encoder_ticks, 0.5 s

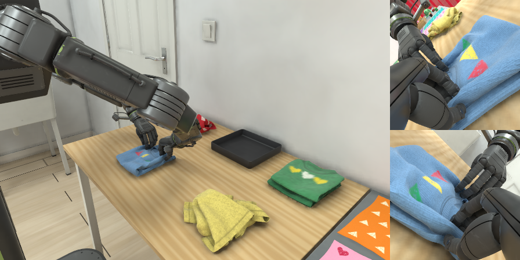R joints 55 42 -97 78 134 -36 -95, 449 -119 781, 0 21 -98, 0 98 21, 2, tips 13 35 101, 17 49 104, 3 50 104, -11 48 102, -23 50 92. L joints 46 29 -84 79 103 -36 -68, 438 0 784, 0 -21 -98, 1 98 -21, 1, tips 14 -36 101, 18 -49 104, 3 -50 104, -11 -49 102, -23 -51 92. Torso joints 790. Base. Camera -44 -885 1311, 58 70 -42, 77 -64 -1
2678,2528,939,2932,3574,1636,967,2,13,35,101,17,49,104,3,50,104,-11,48,102,-23,50,92,2577,2380,1096,2950,3218,1640,1275,1,14,-36,101,18,-49,104,3,-50,104,-11,-49,102,-23,-51,92,790,0,0,2048

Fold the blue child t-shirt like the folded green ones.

2677,2523,939,2932,3571,1639,971,0,15,49,96,17,39,101,3,45,103,-11,45,102,-23,47,92,2576,2373,1095,2943,3217,1641,1275,0,14,-48,96,17,-42,102,3,-45,102,-11,-46,102,-23,-48,92,790,0,0,2048
